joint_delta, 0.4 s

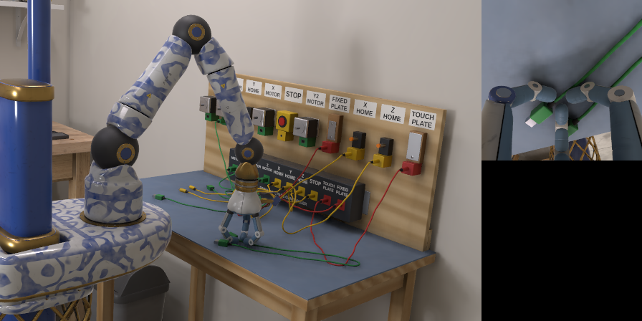R joints 2 30 -23 131 27 24 94, 371 -134 0, -1 0 -100, -79 -61 1, 16, tips 0 -17 133, 13 7 131, -14 8 133. Torso joints 577. Base. Camera -689 -1252 582, 66 72 -23, 74 -67 7

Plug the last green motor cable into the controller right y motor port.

R503502505501503496496499t500503500i500501503m502498500 B500500500
